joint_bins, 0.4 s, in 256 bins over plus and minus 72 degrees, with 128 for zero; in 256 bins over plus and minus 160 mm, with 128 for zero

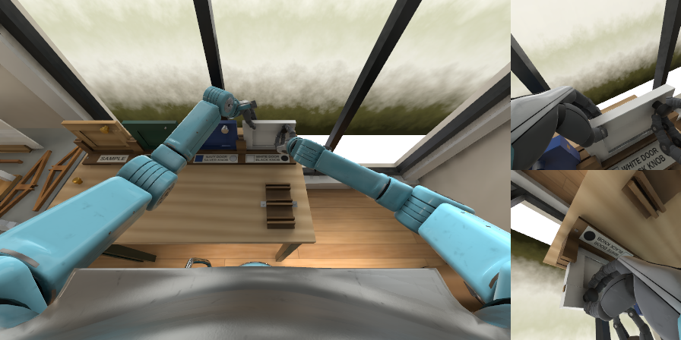R joints 45 29 -65 93 5 -45 -92, 611 -115 164, 100 0 0, 1 47 -88, 25, tips 12 27 124, 25 66 125, 6 68 124. L joints 55 1 -36 58 28 -57 39, 646 7 171, 0 -42 -91, -100 0 0, 13, tips 15 -33 124, 23 -60 125, 7 -61 125. Torso joints 387. Base. Head 0 56. Camera 114 0 631, 56 0 -83, 0 -100 0

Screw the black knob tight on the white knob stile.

140 118 111 122 121 93 106 75 130 126 129 127 130 128 128 129 129 128 128 128 128 128 128 128 0 128 128 128 128 128 128 128 128 128 128 128 128 128 128 128
